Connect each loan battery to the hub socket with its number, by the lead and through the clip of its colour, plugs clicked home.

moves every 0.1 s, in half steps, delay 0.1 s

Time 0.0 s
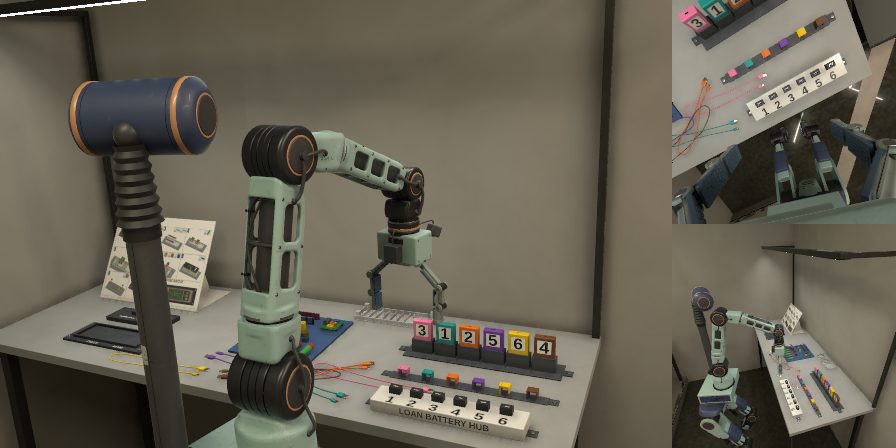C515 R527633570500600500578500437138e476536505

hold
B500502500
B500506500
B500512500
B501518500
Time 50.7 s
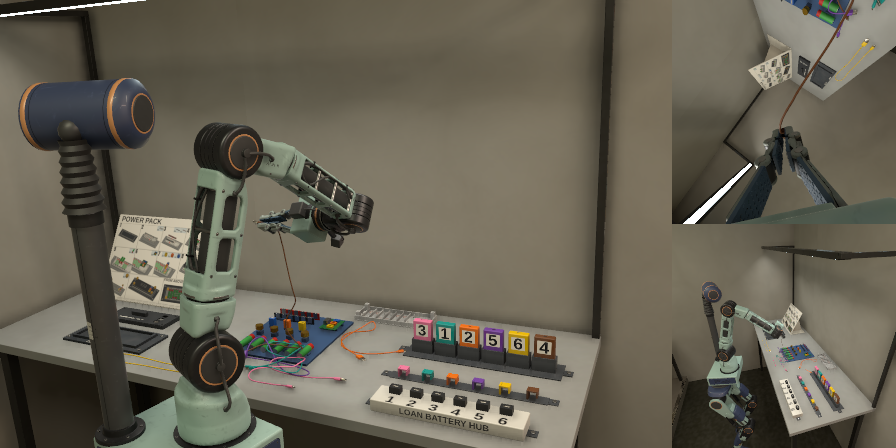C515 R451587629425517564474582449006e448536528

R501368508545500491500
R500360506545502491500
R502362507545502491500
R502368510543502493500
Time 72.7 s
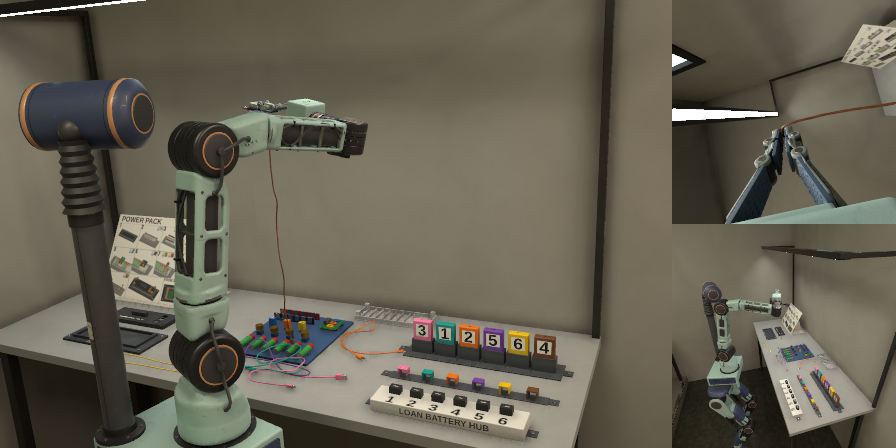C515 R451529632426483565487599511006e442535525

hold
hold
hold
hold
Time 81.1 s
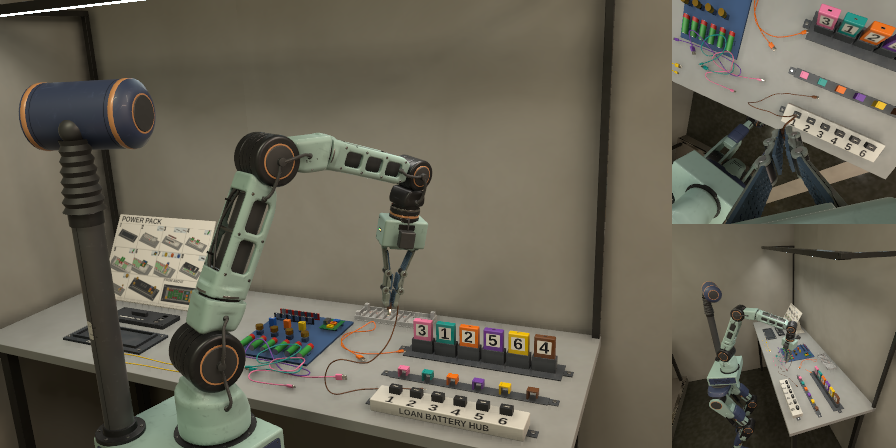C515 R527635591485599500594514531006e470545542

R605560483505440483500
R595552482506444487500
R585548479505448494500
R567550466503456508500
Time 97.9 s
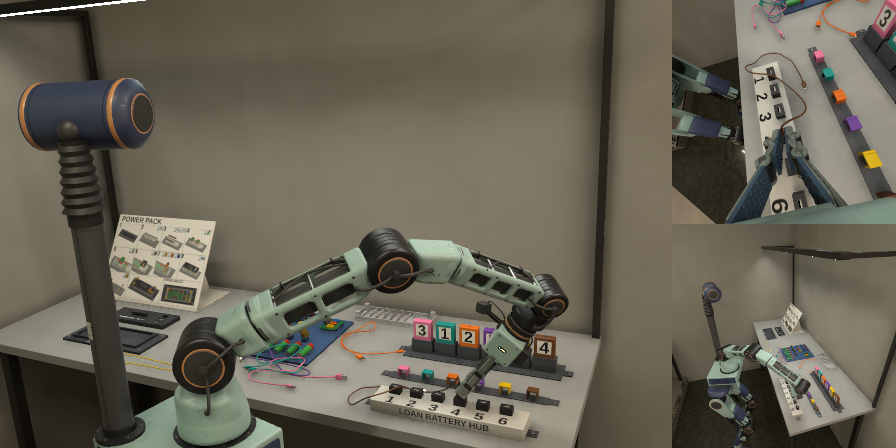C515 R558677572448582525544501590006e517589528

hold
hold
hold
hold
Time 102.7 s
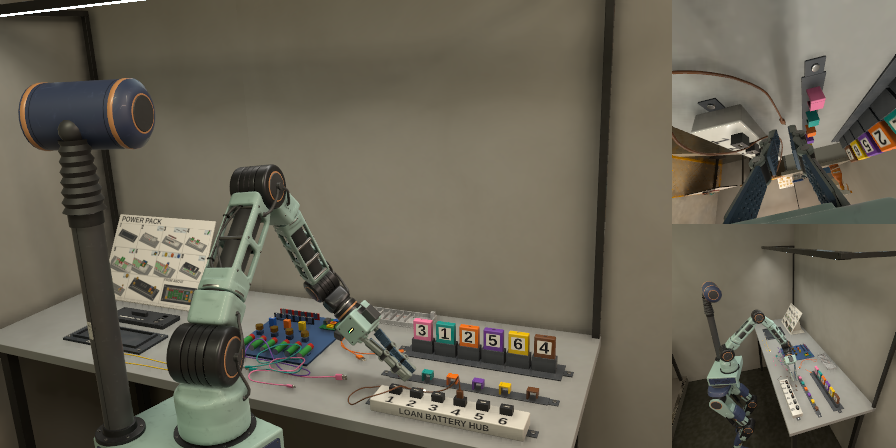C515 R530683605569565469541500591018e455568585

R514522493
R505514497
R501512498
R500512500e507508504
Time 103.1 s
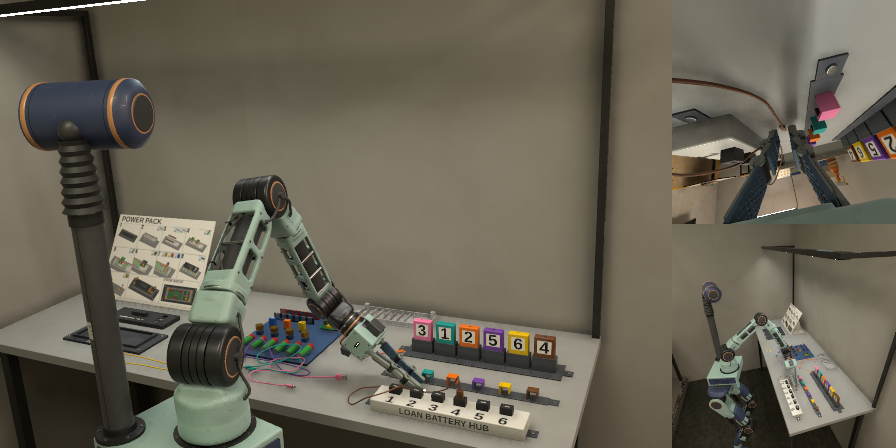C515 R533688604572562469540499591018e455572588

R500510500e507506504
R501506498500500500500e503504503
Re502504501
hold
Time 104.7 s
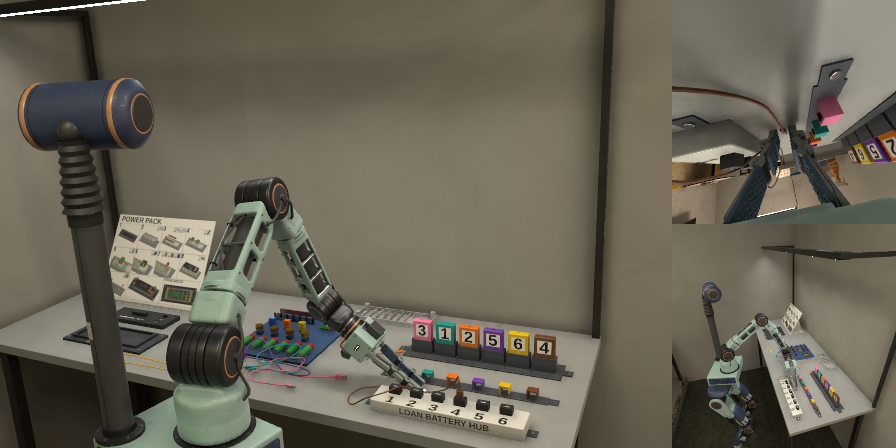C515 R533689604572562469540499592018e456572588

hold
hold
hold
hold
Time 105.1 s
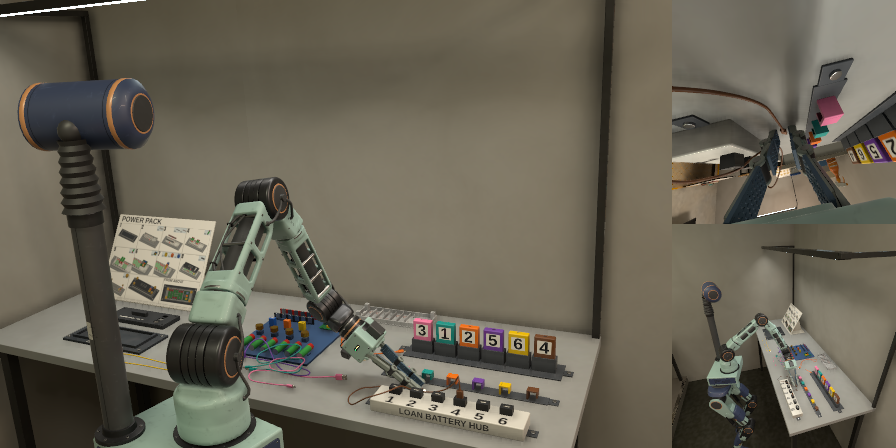C515 R533689604572562469540499592018e456572588

hold
hold
hold
hold
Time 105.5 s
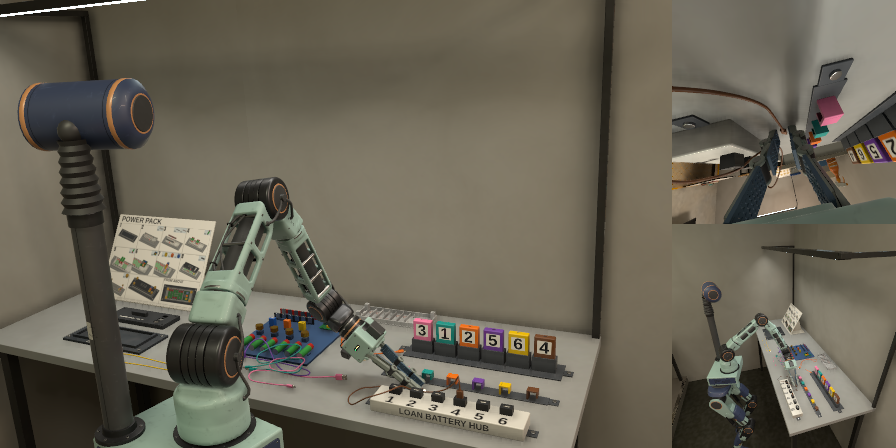C515 R533689604572562469540499592018e456572588

hold
hold
hold
hold
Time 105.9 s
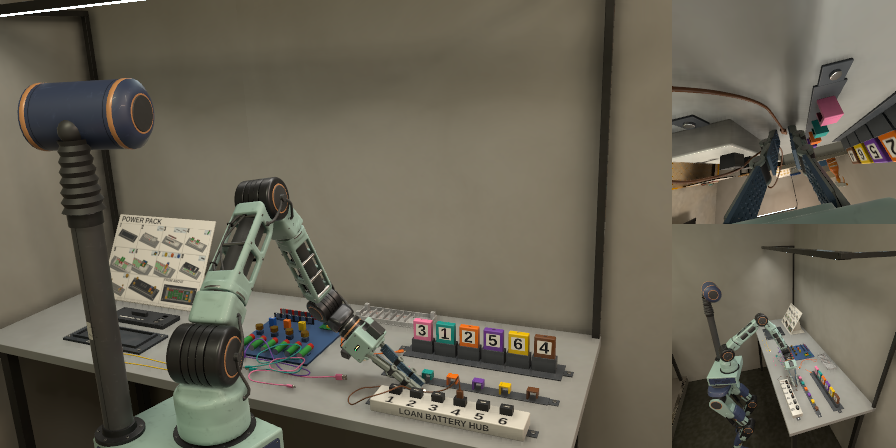C515 R533689604572562469540499592018e456572588

hold
hold
hold
hold
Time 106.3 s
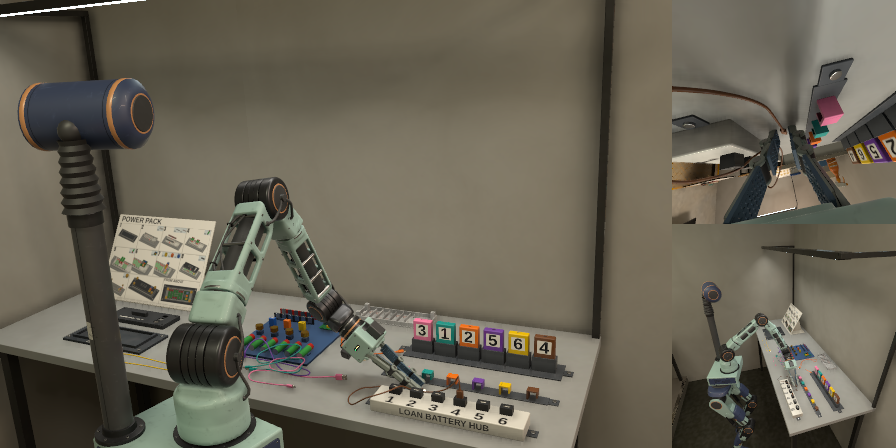C515 R533689604572562469540499592018e456572588

hold
hold
hold
hold
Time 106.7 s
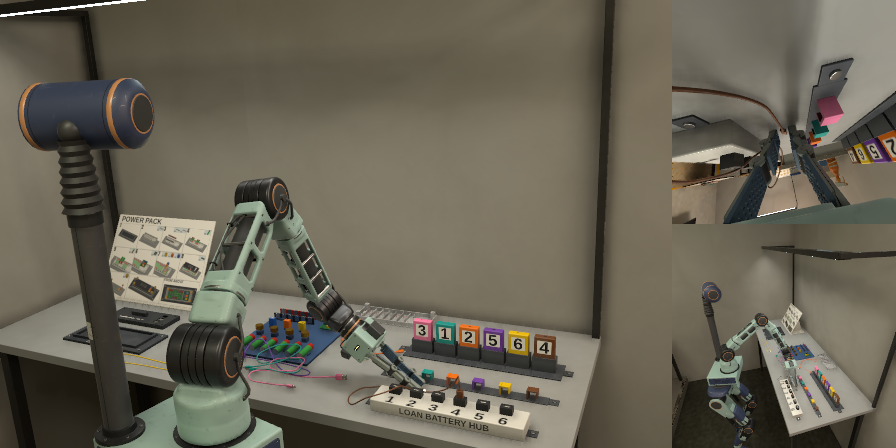C515 R533689604572562469540499592018e456572588

hold
hold
hold
hold
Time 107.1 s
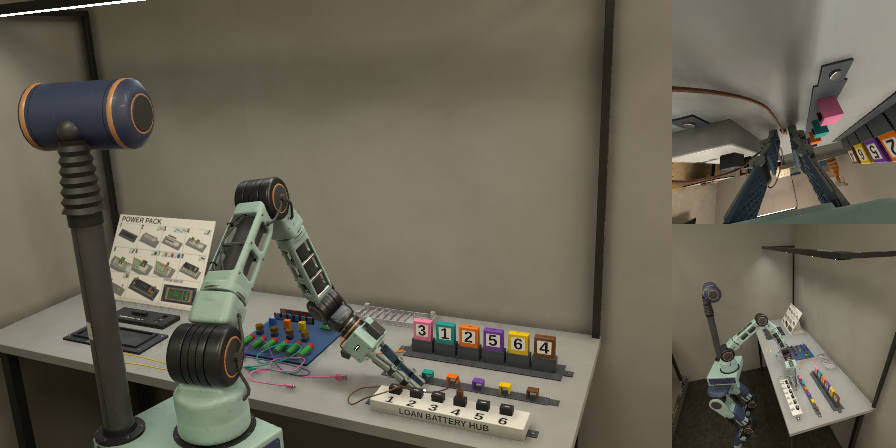C515 R533689604572562469540499592018e456572588

hold
hold
hold
hold
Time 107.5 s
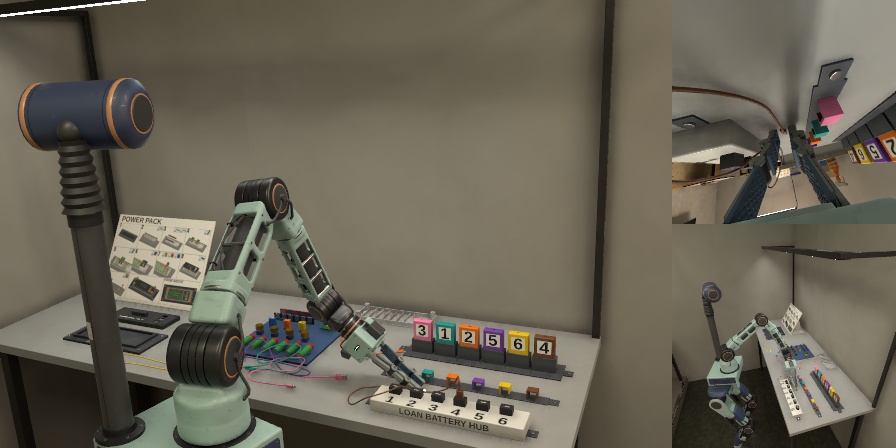C515 R533689604572562469540499592018e456572588

hold
hold
hold
hold
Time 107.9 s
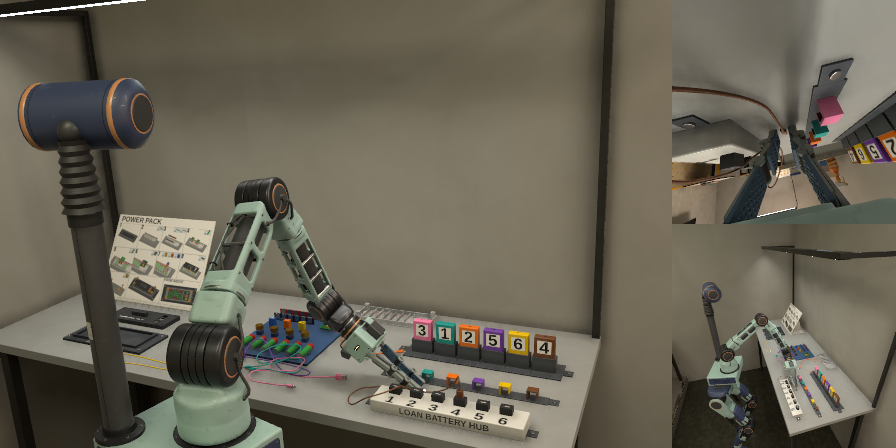C515 R533689604572562469540499592018e456572588

hold
hold
hold
hold
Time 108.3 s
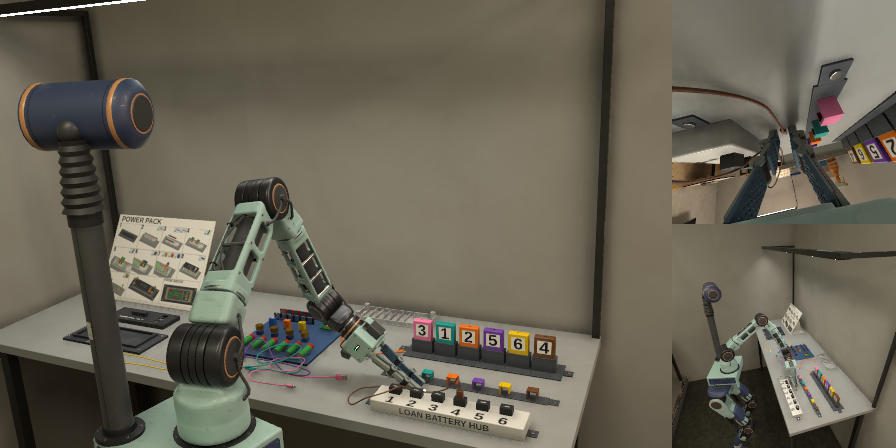C515 R533689604572562469540499592018e456572588

hold
hold
hold
hold
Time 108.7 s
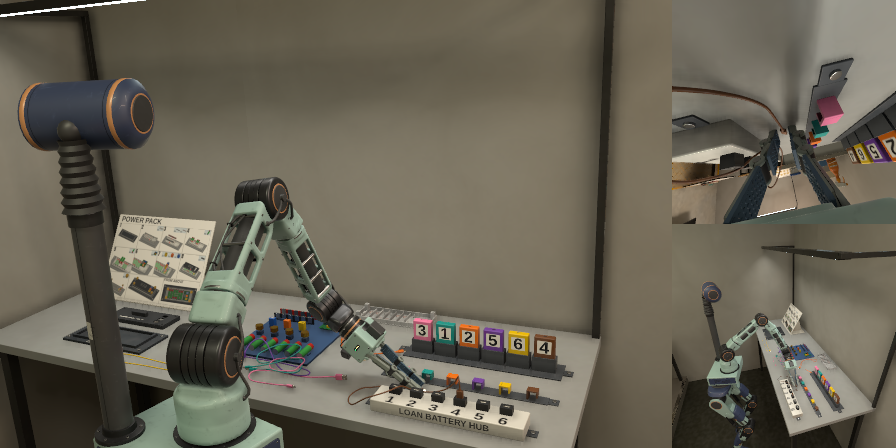C515 R533689604572562469540499592018e456572588

hold
hold
hold
hold
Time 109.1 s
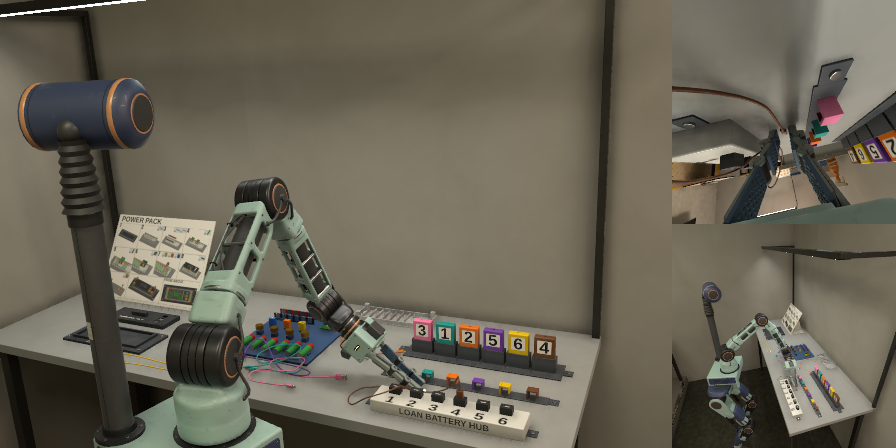C515 R533689604572562469540499592018e456572588

hold
hold
hold
hold
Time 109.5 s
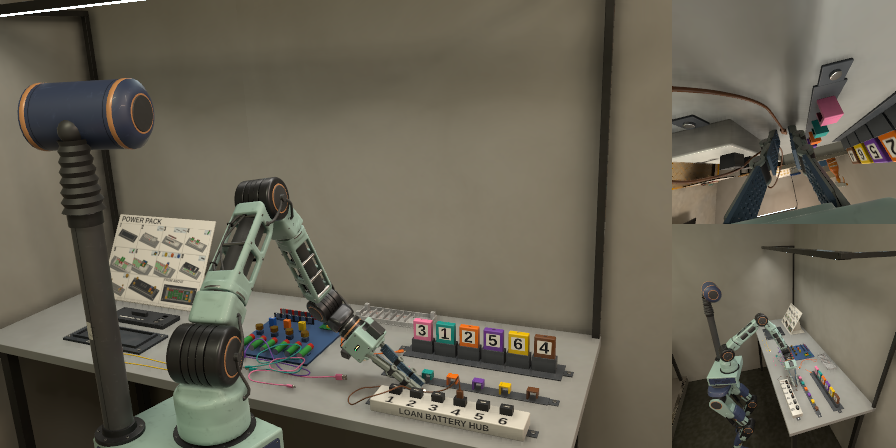C515 R533689604572562469540499592018e456572588

hold
hold
hold
hold
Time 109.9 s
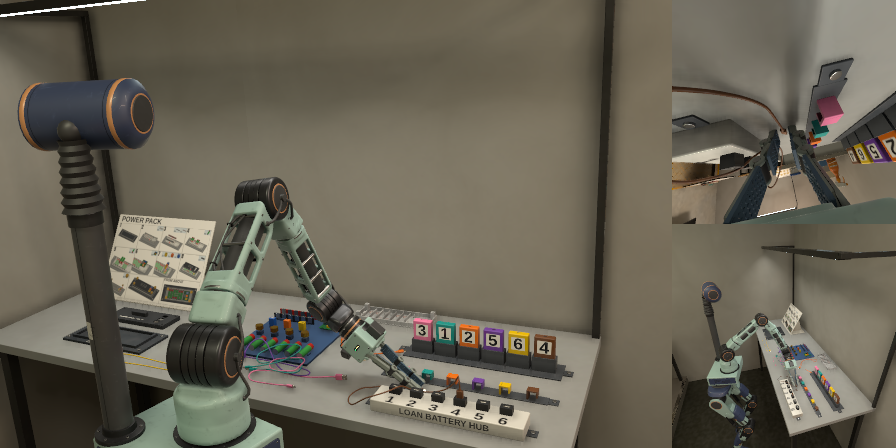C515 R533689604572562469540499592018e456572588

hold
hold
hold
hold
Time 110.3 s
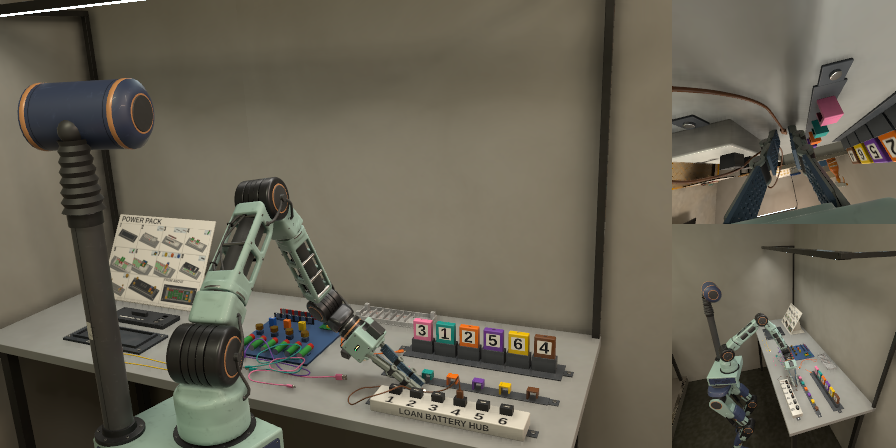C515 R533689604572562469540499592018e456572588

hold
hold
hold
hold
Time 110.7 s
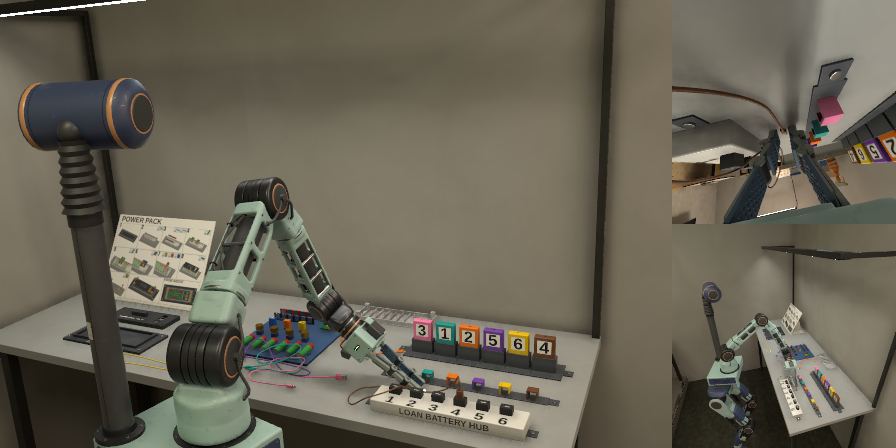C515 R533689604572562469540499592018e456572588

hold
hold
hold
hold
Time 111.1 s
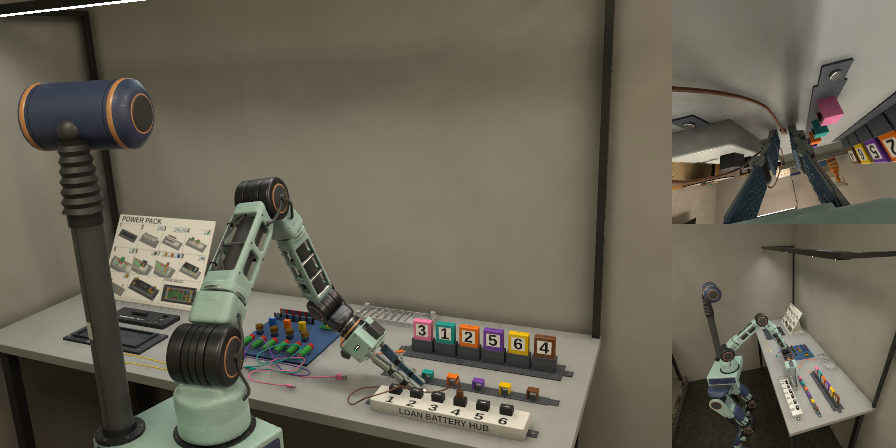C515 R533689604572562469540499592018e456572588

hold
hold
hold
hold
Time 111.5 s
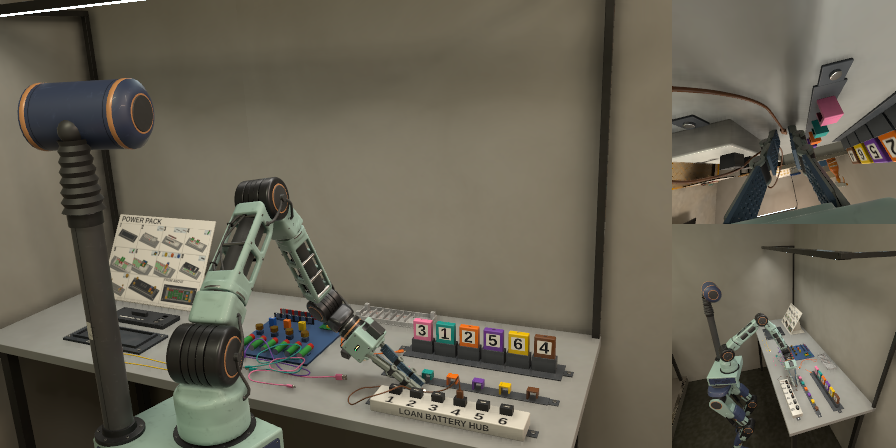C515 R533689604572562469540499592018e456572588

hold
hold
hold
hold
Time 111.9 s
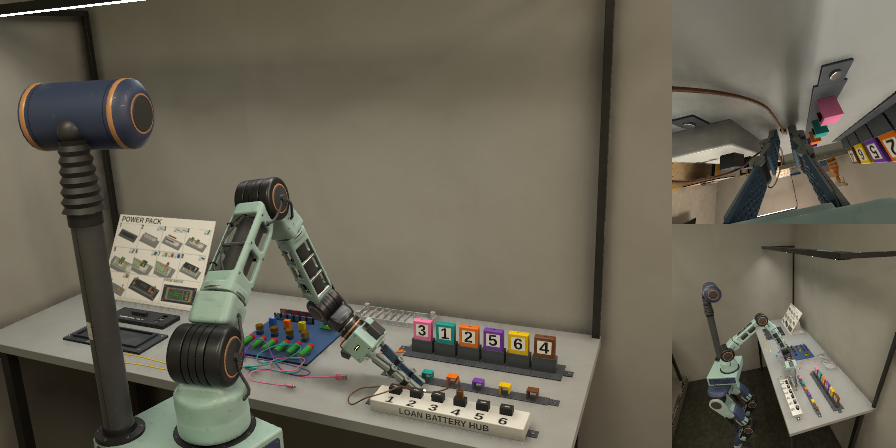C515 R533689604572562469540499592018e456572588

hold
hold
hold
hold
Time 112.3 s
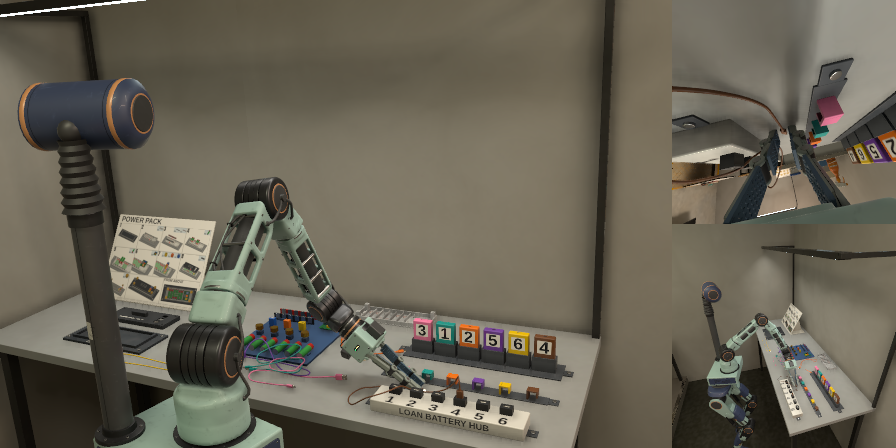C515 R533689604572562469540499592018e456572588

hold
hold
hold
hold
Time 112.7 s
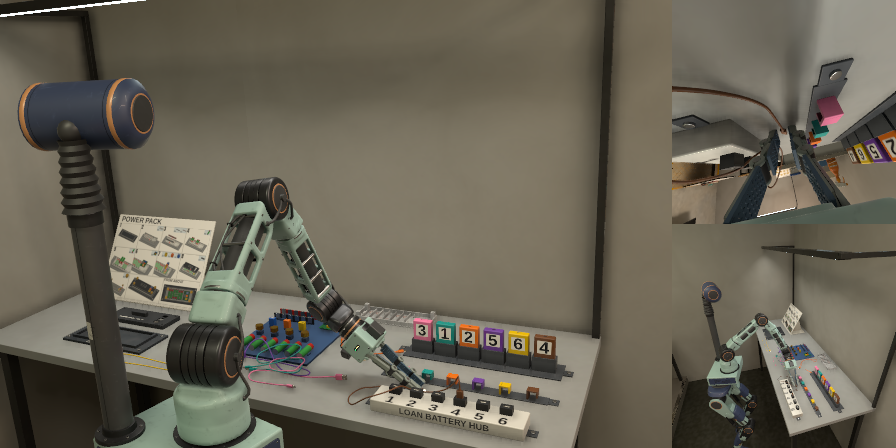C515 R533689604572562469540499592018e456572588

hold
hold
hold
hold
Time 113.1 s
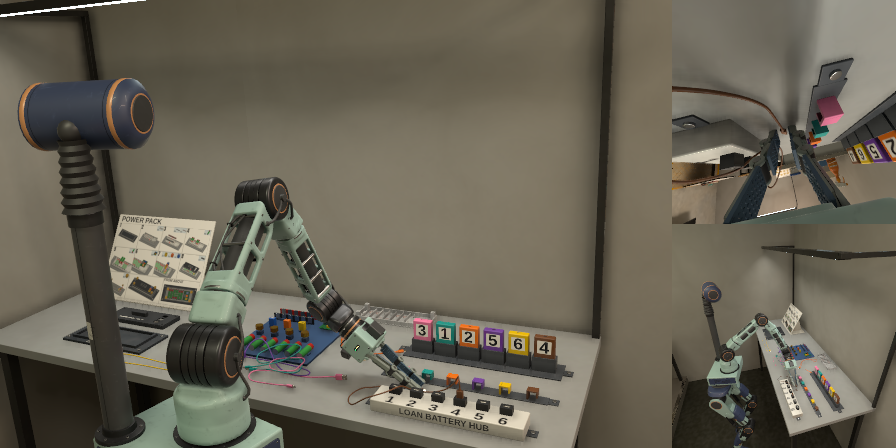C515 R533689604572562469540499592018e456572588

hold
hold
hold
hold
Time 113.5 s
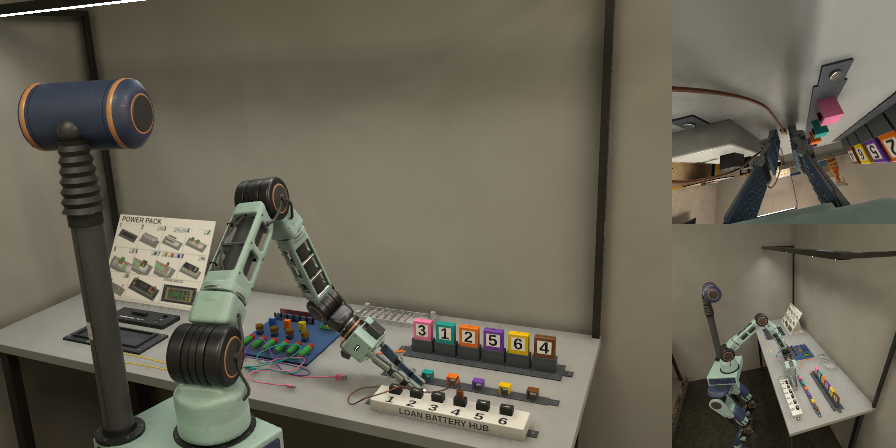C515 R533689604572562469540499592018e456572588

hold
hold
hold
hold
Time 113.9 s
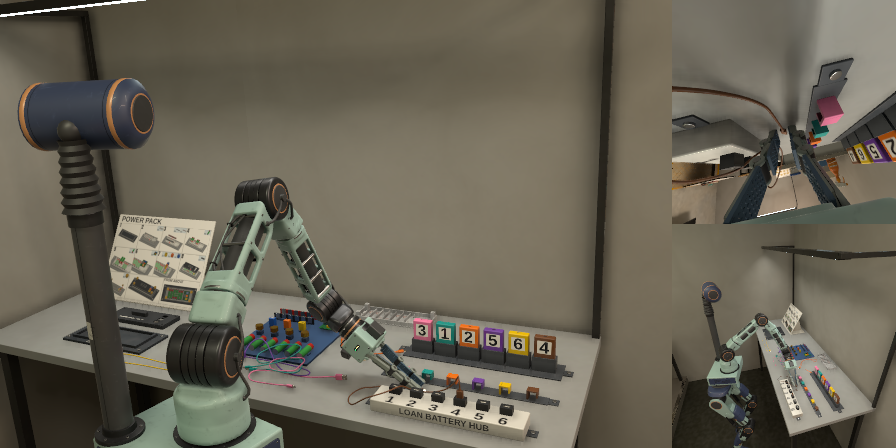C515 R533689604572562469540499592018e456572588

hold
hold
hold
hold
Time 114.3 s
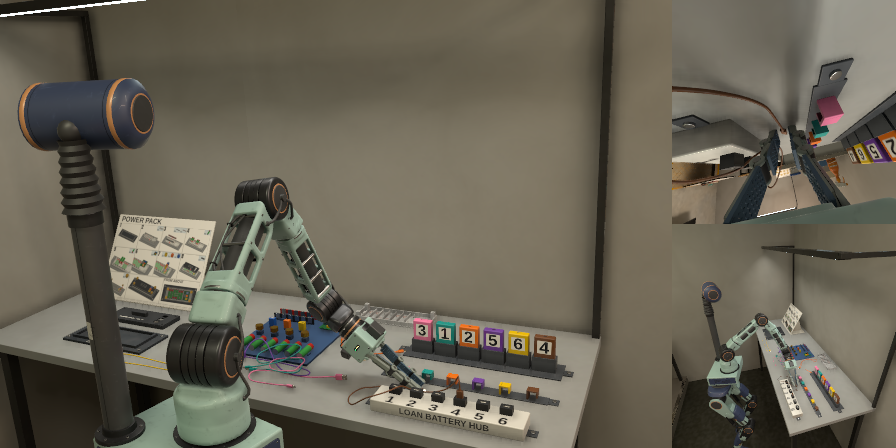C515 R533689604572562469540499592018e456572588

hold
hold
hold
hold
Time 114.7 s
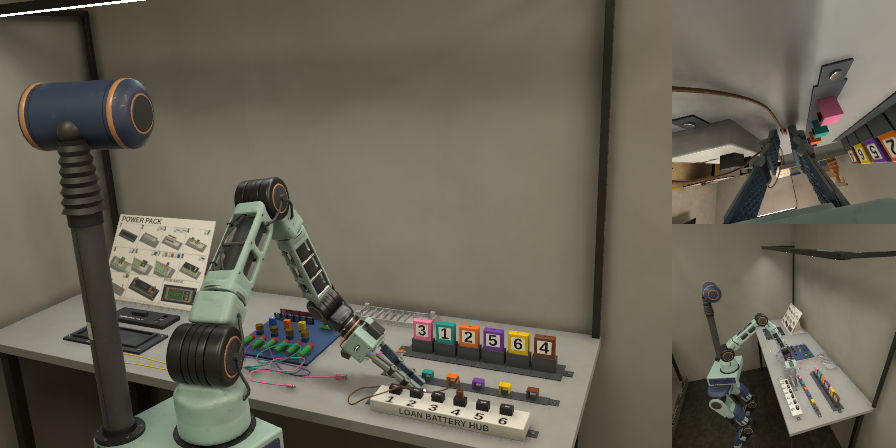C515 R533689604572562469540499592018e456572588

hold
hold
hold
hold
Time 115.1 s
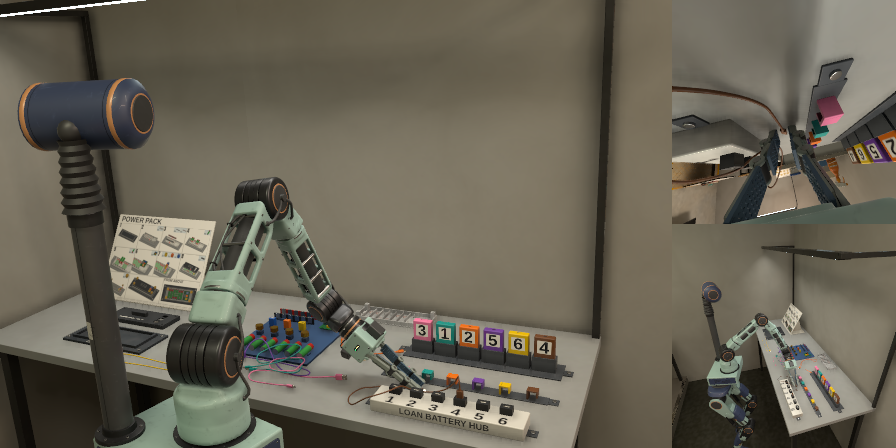C515 R533689604572562469540499592018e456572588

hold
hold
hold
R500502500
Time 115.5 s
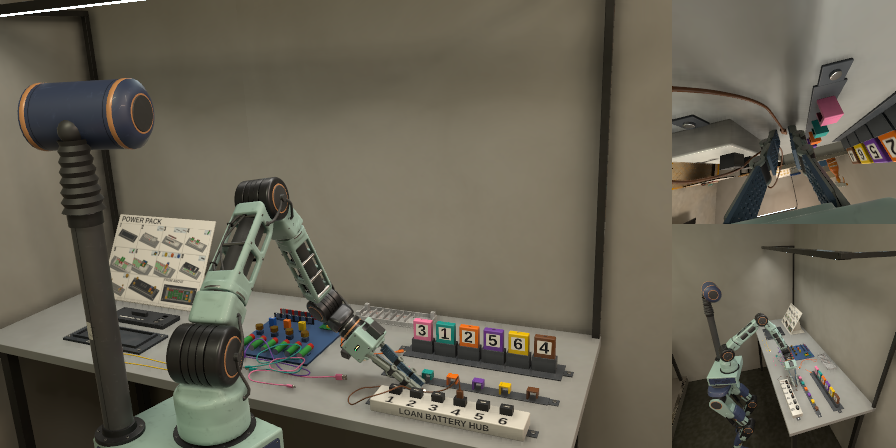C515 R533689604572562469540499592018e456572588

R500500500
hold
R498502499
R498502499500500500491
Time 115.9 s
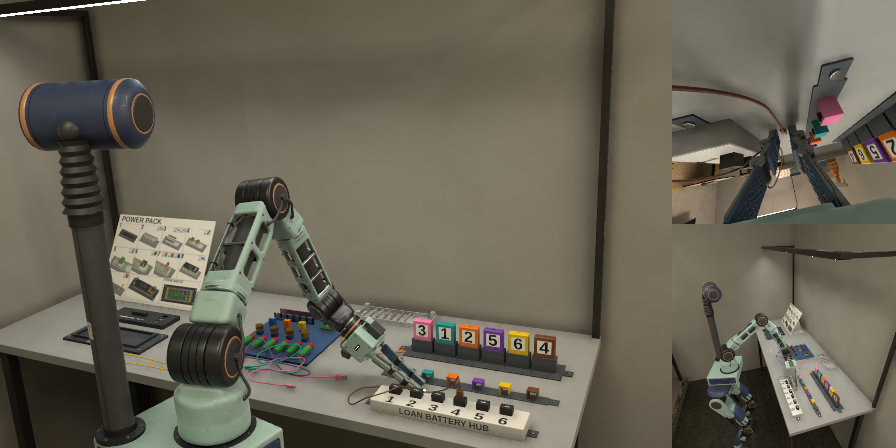C515 R533689604572562469540499592018e456572588

R500502500500500500482
hold
hold
hold
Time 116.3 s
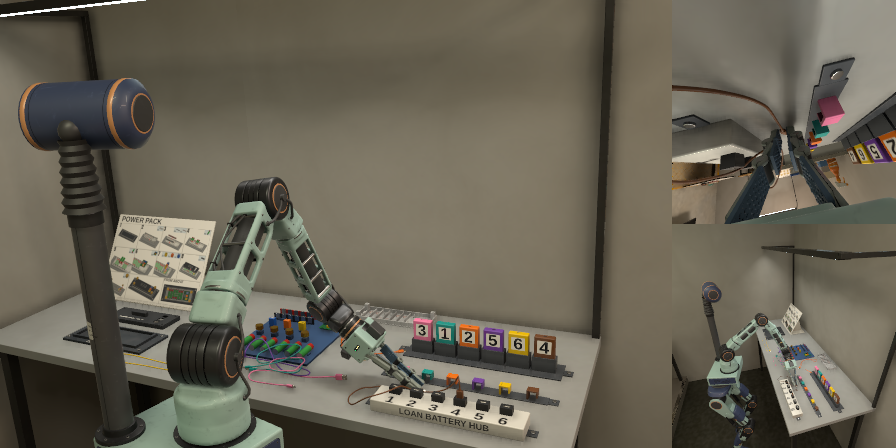C515 R533689604572562469540499591011e456572588

hold
hold
hold
R500492500
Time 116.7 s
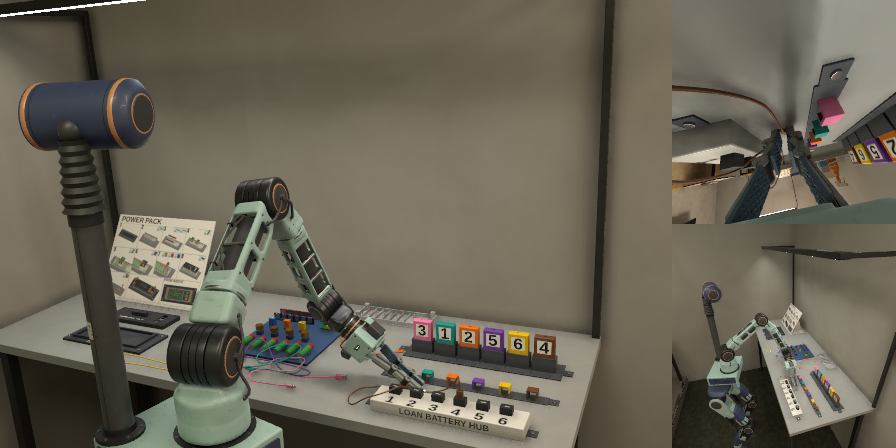C515 R533689604572562469540499591011e456572588

R500482500
R499462502502506501500
R497446503503516505500
R495432512508532512500
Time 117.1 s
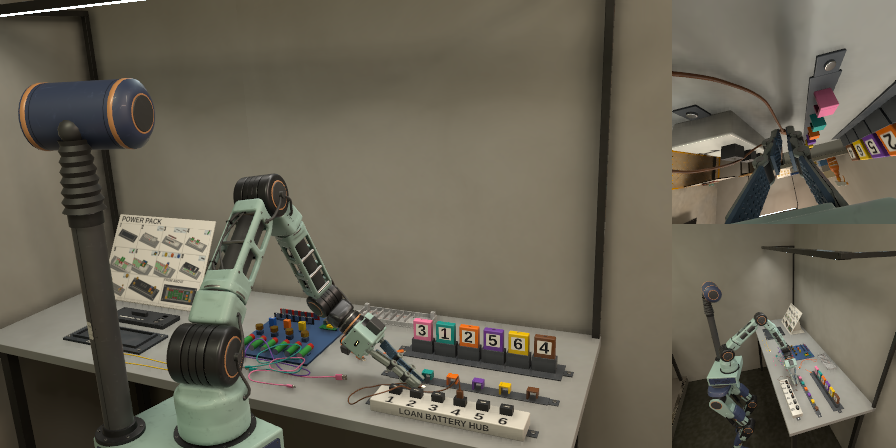C515 R532683604571563467543499590011e456567584

R493424517514546518500
R487416521520562523500
R484408521526572525500
R484410518527574524500
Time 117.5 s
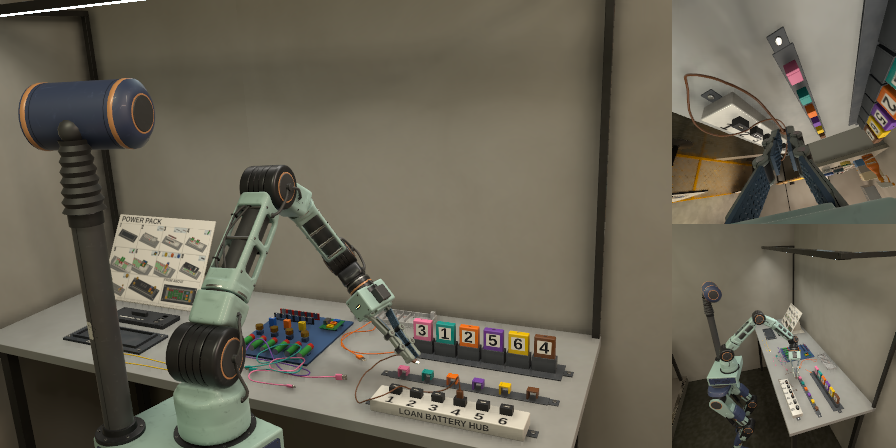C515 R530666608545576453574497567011e464563577

R488412514527572515500
R489410512526572510500
R486410509527572505500
R486410509526574501500
